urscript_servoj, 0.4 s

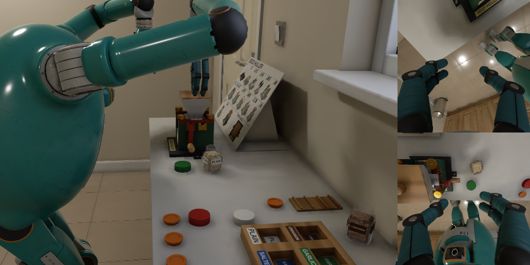R joints 114 65 -66 113 -66 99 3, 403 -133 1058, -6 1 -100, -29 -96 1, 58, tips 0 -38 145, 12 37 146, -12 37 146. L joints 109 79 -59 125 -66 99 -71, 369 201 1061, 0 0 -100, -82 -57 0, 59, tips 0 39 145, 12 -38 147, -12 -38 146. Torso joints 435. Base. Camera -103 -1102 1284, 45 84 -32, 89 -46 2
servoj([1.9929, 1.1339, -1.1494, 1.9690, -1.1569, 1.7234, 0.0570]) # right
rq_move(137) # right
set_thumb([0.000, -0.038, 0.145]) # right
set_index([0.012, 0.037, 0.146]) # right
set_middle([-0.012, 0.037, 0.146]) # right
servoj([1.9065, 1.3855, -1.0336, 2.1855, -1.1457, 1.7350, -1.2367]) # left
rq_move(135) # left
set_thumb([0.000, 0.039, 0.145]) # left
set_index([0.012, -0.038, 0.147]) # left
set_middle([-0.012, -0.038, 0.146]) # left
set_torso([0.435])
set_base([0.000, 0.000, 0.0000])

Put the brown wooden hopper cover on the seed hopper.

servoj([1.9412, 1.3700, -1.0781, 2.1748, -1.1388, 1.7238, -0.0087]) # right
rq_move(134) # right
set_thumb([0.000, -0.039, 0.145]) # right
set_index([0.012, 0.038, 0.146]) # right
set_middle([-0.012, 0.038, 0.146]) # right
servoj([1.9059, 1.3841, -1.0351, 2.1813, -1.1460, 1.7367, -1.2387]) # left
set_base([0.000, 0.000, 0.0003])
